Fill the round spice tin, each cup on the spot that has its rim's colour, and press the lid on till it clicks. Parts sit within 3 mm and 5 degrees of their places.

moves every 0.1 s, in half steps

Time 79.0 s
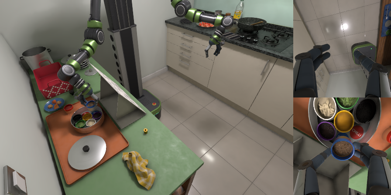C542 R403664426500600500402500522050t500466645i512533647m488534646e408590511 L620648533500600500405500468060t500539645i512462647m488462647e566575586

R501526501
R501544501
R500554503
R499552501
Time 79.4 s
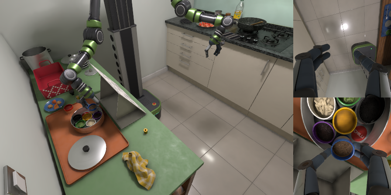C542 R403670426500600500402500522050t500466645i512533647m488534646e408589509 L620648533500600500405500468060t500539645i512462647m488462647e566575586

R499540501
R500528503t500511498i500490498m500490498
R500516503t500504500i500497500m500497500
Rt500499500i500501500m500501500
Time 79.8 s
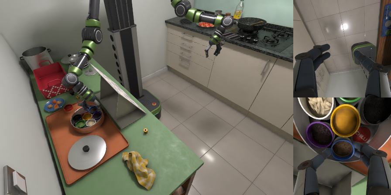C542 R403676425500600500402500522052t500465645i512534647m488535647e407587506 L620648533500600500405500468060t500539645i512462647m488462647e566575586

R500502503t500498500i500502500m500502500
Rt500497500i500503500m500503500
hold
Ri500502500m500502500
Rt500499500m500501500
Rt500499500
